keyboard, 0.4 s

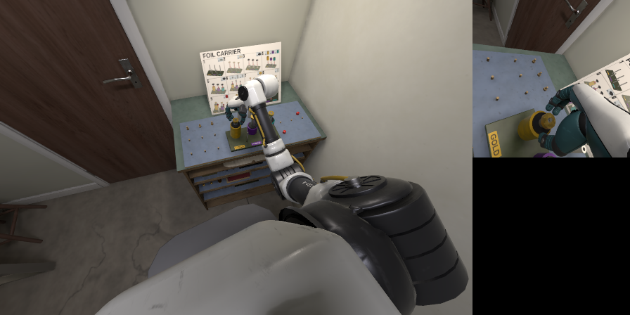R 1 535 519, 0 100 0, -83 1 56, 39, tips 15 20 124, 23 74 126, 6 74 125, -10 41 60, -22 39 54. Base. Camera 672, 0 86 52, 100 0 0

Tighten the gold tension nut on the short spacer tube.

> a1 q38 x1 index 1 -1 -1 ring 0 0 3 little 0 0 2
